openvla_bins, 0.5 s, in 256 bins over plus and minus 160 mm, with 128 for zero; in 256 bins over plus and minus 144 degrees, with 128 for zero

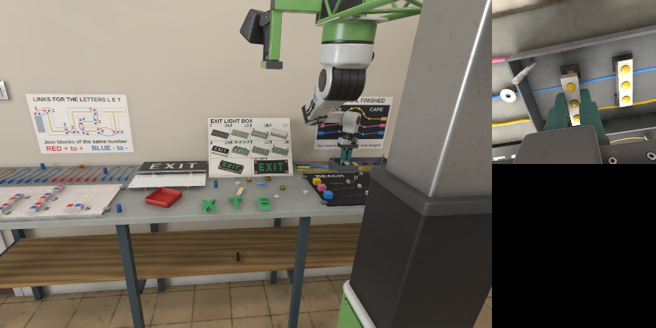R 541 -22 1457, -2 93 36, 99 -2 10, 17. Base. Camera 537, 2 -93 -36

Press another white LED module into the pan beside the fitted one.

128 134 131 128 128 128 0 128 128 128
